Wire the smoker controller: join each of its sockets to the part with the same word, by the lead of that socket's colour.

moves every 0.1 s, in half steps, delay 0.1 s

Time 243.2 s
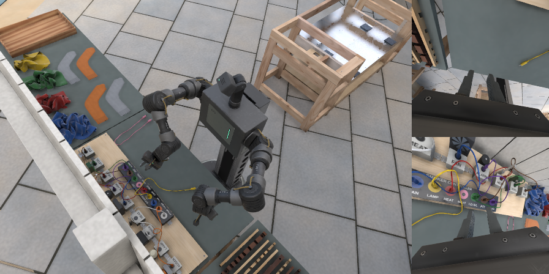C556 R444893452449586504419450532027e462795491 L542894391533591525437502577031e577799371

R479492598533546449500e467490540 L439542637508532488500
R484490585518550451500e456500549 L444544633508532488500
R492492567502558454500 L446550632511530489500
R492494553491564458500 L448562627509528490500
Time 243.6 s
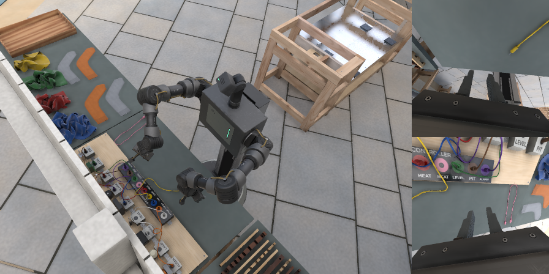C556 R440891470486594532419471550027e455794500 L530902418546586520455503589031e551806381

R492496547485566461500 L450582613509526490500
R489494555487562464500 L461598591507524491500
R476490576490548472500 L477602558506518493500
R464484600493530483500 L490588528503512497500
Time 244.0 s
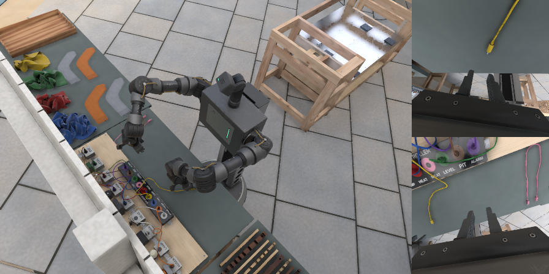C556 R438890480523595521443495582027e441798518 L521919438556581516472500596031e528821399

R455482619497514493500 L499560509
R449480630e483482614 L501532502
R444482635e492482603 L500514500
R447484629e498484597
